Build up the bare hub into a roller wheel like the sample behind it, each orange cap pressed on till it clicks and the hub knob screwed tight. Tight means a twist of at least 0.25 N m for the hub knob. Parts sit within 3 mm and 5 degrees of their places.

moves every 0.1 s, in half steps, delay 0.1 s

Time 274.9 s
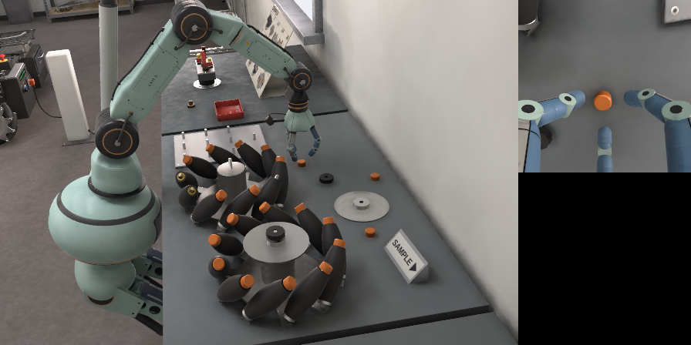C530 R520709641500600501551499586051t500466646i529517647m471517646e451596623

R502530498
R500518500
R500506500
hold
hold
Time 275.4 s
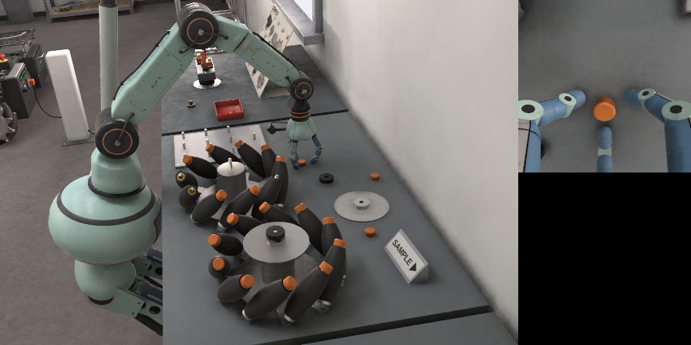C530 R521715640500600500551499586051t500466646i529517647m471517646e454599623

Rt500505500i495497500m505497500
Rt500511500i489494500m510494500
Rt500511500m510494500
Rt500511500i490494500m510494500
Rt500502499i496497498m504498498
Rt500510496i486492493m513492493
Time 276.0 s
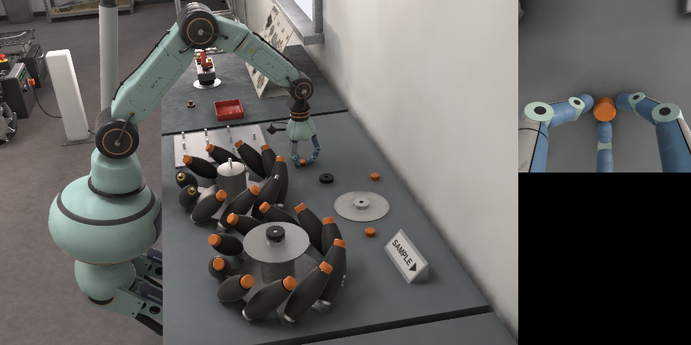C530 R521715640501600500551499586028t500478646i519511647m481511647e454599623

Rt500502500i496498499m503498499
Rt500510497i487493495m512493495
Rt500518492i478488487m522488488
Rt500522488i473485481m527485482
R500496500t500520489i476486483m524487484
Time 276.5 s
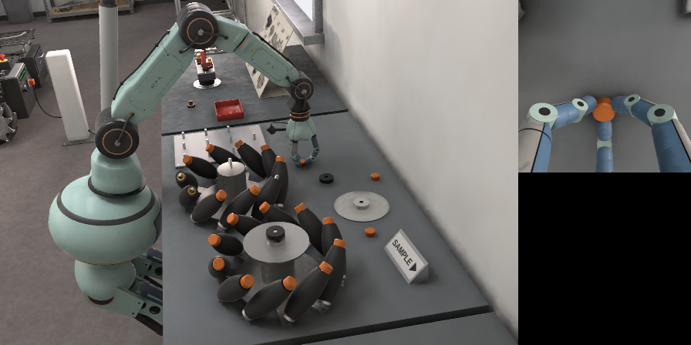C530 R521715640501600500551499586020t500481646i515509646m484509645e454599623

R500476500t500518491i478487485m522487486
R498450500t500516491i479487486m521488487
R485424497503502504500t500516492i479487487
R471410490506506507500i479488487m520488488
R451414480508508511500
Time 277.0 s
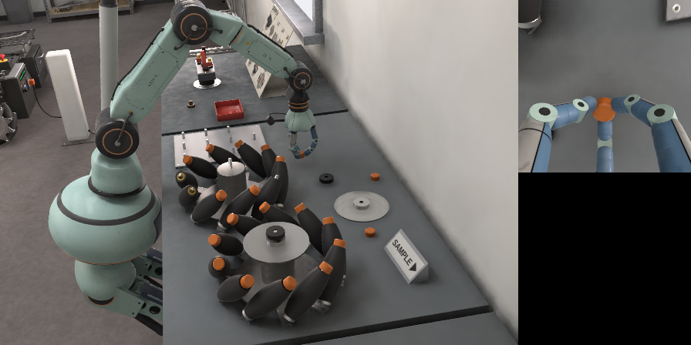C530 R520707640500600501552499586019t500481645i515508646m485509645e449594622

R433422473513510514500
R422432469518510517500i480488487
R415442465522510518500
R410452462524508517500
R409458458526508517500
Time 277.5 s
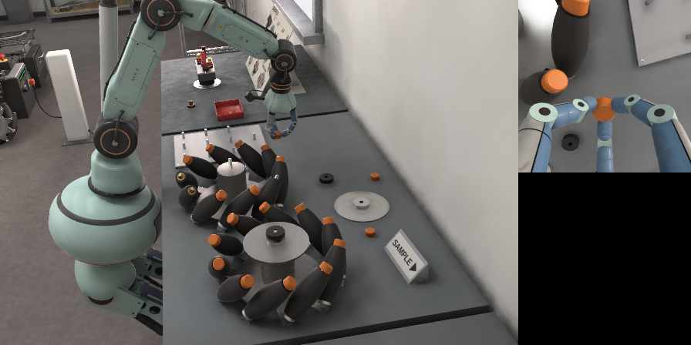C530 R501684633489598516560494580020t500481646i515509646m485509645e432582615

R409466456528510515500
R406474452529510512500
R405482446532510508500
R407488438533510501500
R412498431531510493500
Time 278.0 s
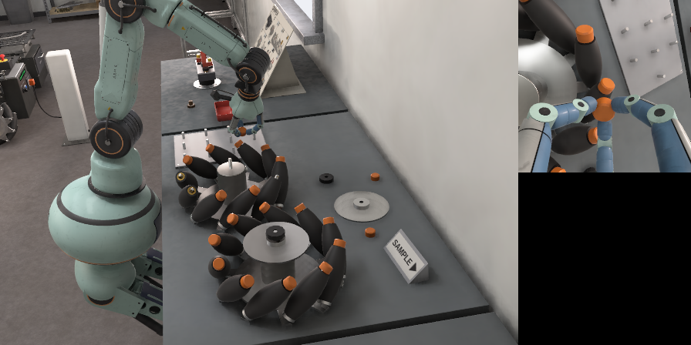C530 R475676621482589543567480571020t500481646i515509646m485509645e414575611

R417506425530510488500
R420514423525510484500
R424520422519508482500
R424524422512506479500
R422526422508504480500
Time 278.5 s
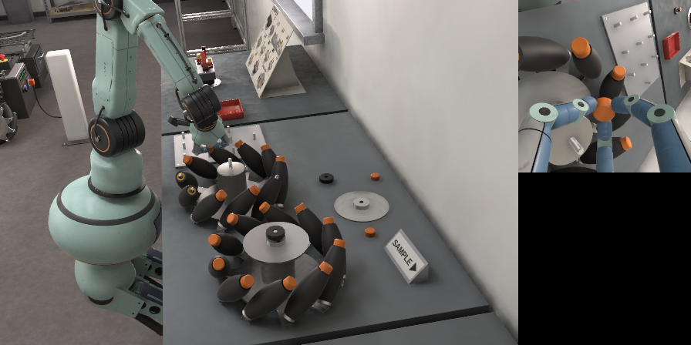C530 R453677601498576565569454556020t500481646i515508646m485509645e410574610

R424528430505502483500
R426528438503500483500
R447524460501498487500
R465522481
R485514495
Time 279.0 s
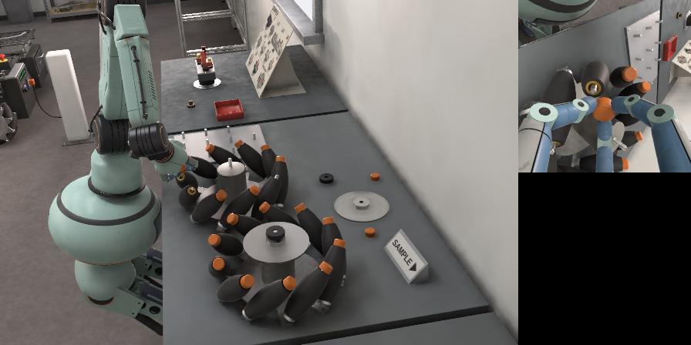C530 R435684584513571570561439551020t500481646i515508646m485509645e414576598

R494504499498498500500
hold
hold
R501510504
R500520508498502498500
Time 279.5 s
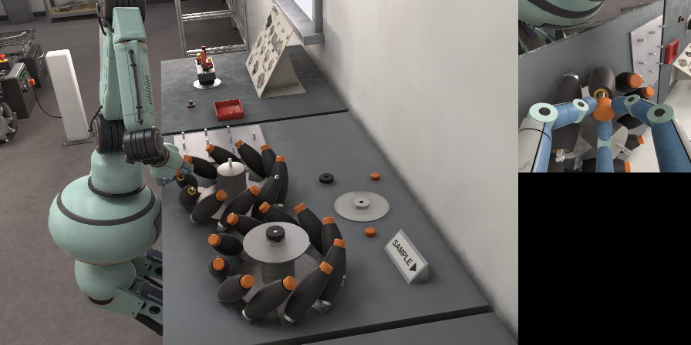C530 R433685584512571569560439552020t500481646i515508646m485509645e414576597

R499520515
R502518518
R504518518
R503518516
R502510508
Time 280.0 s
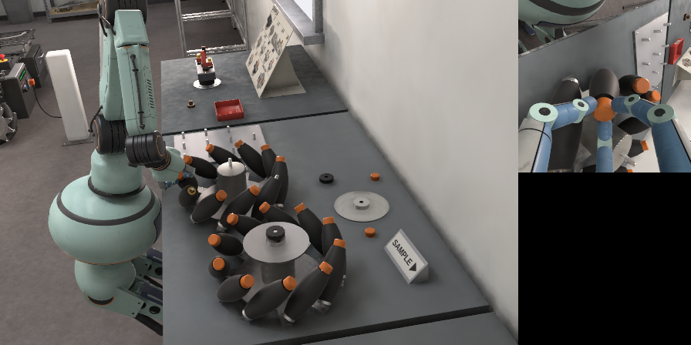C530 R433691587513571569560439552019t500481645i515509646m485509645e415577596

hold
R500500498t500516492i478486485m521487487
R499494494
R499494494
R499496494
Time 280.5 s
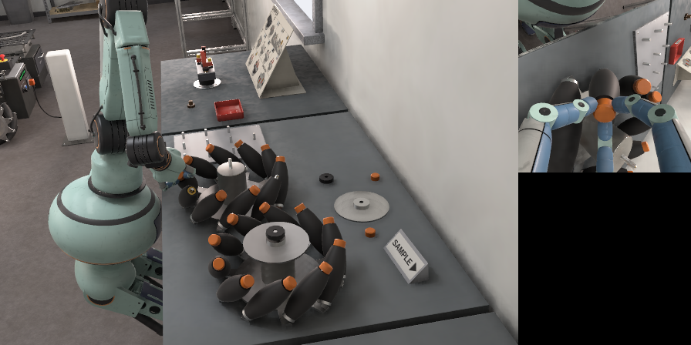C530 R433691588513572569560439552019t500482645i515509646m485509645e415577596

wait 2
R499496494t500509496i488493494m511494494
Rt500500501i499500500m501500500
R499496494t500498500i502501500m498501500
R498494492t500496500i503502500m497502500
R499484484t500496499i503502499m497502499
R503474477496502501500m497501500
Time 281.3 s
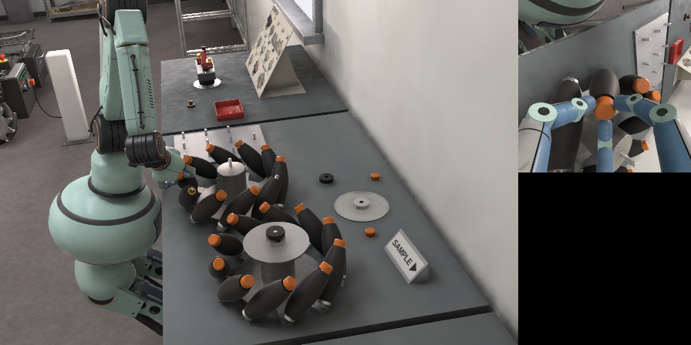C530 R433690586513572568560439552025t500479646i518511646m483511646e415577596

R524468470488504502500t500498500i503502500m497501500
R549464469481504506500t500498501i503501501m497501501
R573466468477506507500t500498501i503501501m497501501
R587472467475506505500m498501501
R593478468475506505500t500499500
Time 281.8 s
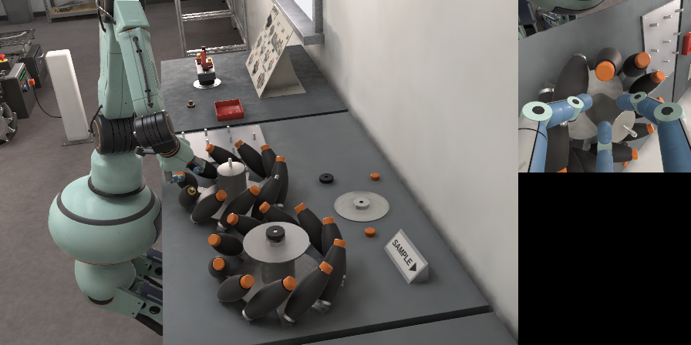C530 R440682579512579560563447557033t500475646i521512646m479512646e412575604

R598484469475508505500m499501500
R600492471475508505500
R598498471477506505500
R598502471478506503500
R598506471480506502500
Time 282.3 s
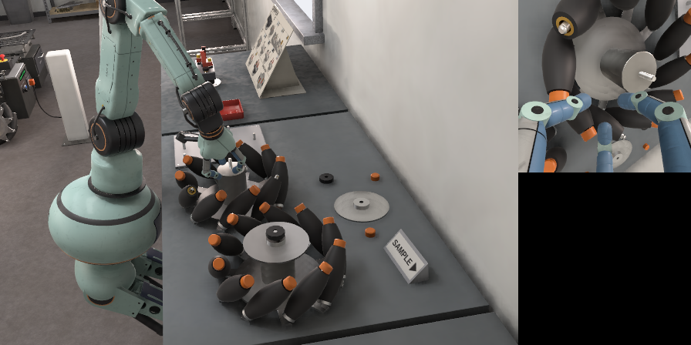C530 R470678570509593536570468564036t500474646i523513647m477513646e415576604

R601510473480506502500
R601514473482506502500
R599518473484504503500
R597522474484504503500
R597526474484504501500
